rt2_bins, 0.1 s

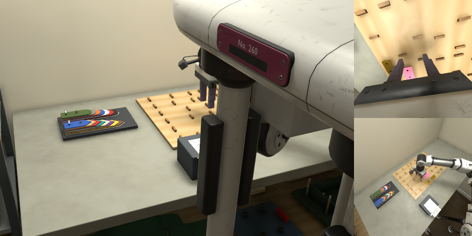R 712 -126 77, 0 0 -100, 100 -2 0, 50. Base. Camera -343 438 620, 82 -35 -45, -39 -92 1

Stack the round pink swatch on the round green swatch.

0 121 111 127 128 128 128 139 128 128 128
